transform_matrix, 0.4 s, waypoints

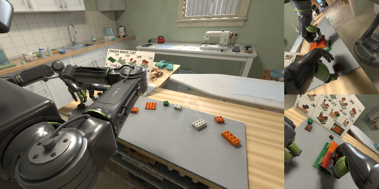R 412 138 91, -1 0 -100, 98 -19 -1, 0, tips 18 38 103, 19 58 105, 6 43 69, -9 40 62, -21 39 56. L 387 299 59, 1 -3 -100, -6 100 -3, 46, tips 15 -16 124, 24 -77 125, 6 -77 125, -10 -40 66, -21 -39 59. Base. Camera -1 -407 490, 72 47 -51, 52 -86 -6
right matrix: 0.188 0.982 -0.007 0.412 0.982 -0.187 0.001 0.138 0.000 -0.008 -1.000 0.091; gripper: 0.000; thumb: 0.018 0.038 0.103; index: 0.019 0.058 0.105; middle: 0.006 0.043 0.069; ring: -0.009 0.040 0.062; little: -0.021 0.039 0.056
left matrix: -0.998 -0.056 0.008 0.387 -0.057 0.998 -0.028 0.299 -0.006 -0.028 -1.000 0.059; gripper: 0.046; thumb: 0.015 -0.016 0.124; index: 0.024 -0.077 0.125; middle: 0.006 -0.077 0.125; ring: -0.010 -0.040 0.066; little: -0.021 -0.039 0.059
base: 0.000 0.000 0.000

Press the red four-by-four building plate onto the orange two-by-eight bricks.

right matrix: 0.187 0.982 -0.007 0.407 0.982 -0.187 0.004 0.111 0.003 -0.008 -1.000 0.093; gripper: 0.008; thumb: 0.018 0.031 0.107; index: 0.018 0.063 0.107; middle: 0.006 0.044 0.074; ring: -0.010 0.040 0.066; little: -0.021 0.039 0.059
left middle: 0.005 -0.077 0.126; ring: -0.010 -0.040 0.065; little: -0.021 -0.040 0.058
base: 0.000 0.001 0.001
